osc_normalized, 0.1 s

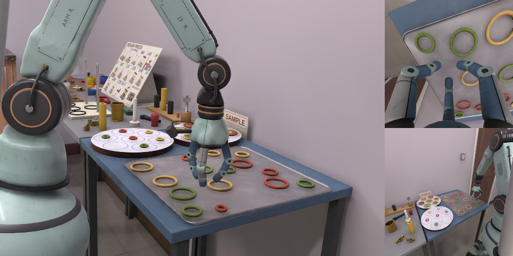R 288 -196 66, 0 1 -100, 82 58 1, 36, tips 0 -26 147, 23 13 147, -23 13 147. Base. Camera -294 -832 419, 62 74 -26, 78 -63 5

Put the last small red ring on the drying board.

[0.000, -0.111, -0.043, 0.000, 0.000, -0.060, 0.48, 0.000, 0.000, 0.000, 0.000, 0.000, 0.000, 0.000, 0.000, 0.000, 0.000, 0.000, 0.000]
